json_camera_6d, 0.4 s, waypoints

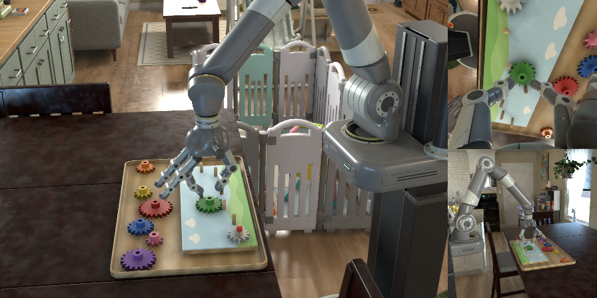R -38 95 1491, 1 89 46, -96 14 -25, 30, tips 0 -28 176, 30 125 157, 0 25 178, -30 125 157. Base. Camera 845, -1 -89 -45
{"arm": {"position": [-0.038, 0.095, 1.491], "rotation": [0.290, 0.433, -0.854, -0.957, 0.141, -0.253], "gripper": 0.030, "thumb": [0.000, -0.028, 0.176], "index": [0.030, 0.125, 0.157], "middle": [0.000, 0.025, 0.178], "ring": [-0.030, 0.125, 0.157]}, "base": [0.000, 0.000, 0.000]}

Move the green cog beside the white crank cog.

{"arm": {"position": [-0.038, 0.113, 1.500], "rotation": [0.289, 0.433, -0.854, -0.957, 0.140, -0.253], "gripper": 0.030, "thumb": [0.000, -0.028, 0.176], "index": [0.030, 0.125, 0.157], "middle": [0.000, 0.025, 0.178], "ring": [-0.030, 0.125, 0.157]}, "base": [0.000, 0.000, 0.000]}
